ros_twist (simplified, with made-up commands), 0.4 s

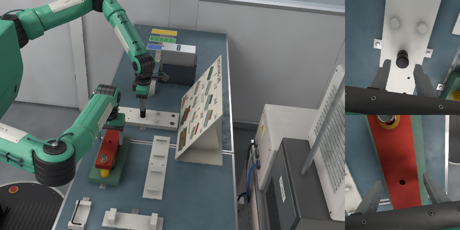R 510 4 109, 1 0 -100, -100 0 -1, 72. L 594 269 86, 0 1 -100, 1 -100 -1, 41. Base. Camera 766 -979 1070, -2 77 -63, 99 9 7

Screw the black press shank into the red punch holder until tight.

right_twist: {linear: {x: -0.002, y: -0.109, z: 0.105}, angular: {x: 0.00, y: 0.00, z: 0.00}}
right_gripper: {position: 0.086}
left_twist: {linear: {x: 0.001, y: 0.001, z: -0.065}, angular: {x: 0.00, y: 0.00, z: 0.00}}
left_gripper: {position: 0.041}
cmd_vel: {linear: {x: 0.000, y: 0.000}, angular: {z: 0.000}}
